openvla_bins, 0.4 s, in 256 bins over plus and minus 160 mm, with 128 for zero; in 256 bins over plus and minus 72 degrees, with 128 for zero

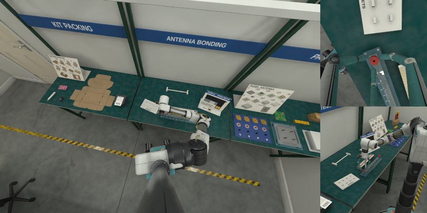R 32 73 1163, 0 42 91, 88 -43 20, 40, tips 0 -26 199, 23 13 200, -23 14 199. Base. Camera 1158, 0 -41 -91

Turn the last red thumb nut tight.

125 133 69 128 128 128 58 128 128 128 128 128 128 128 128 128 128 128 128
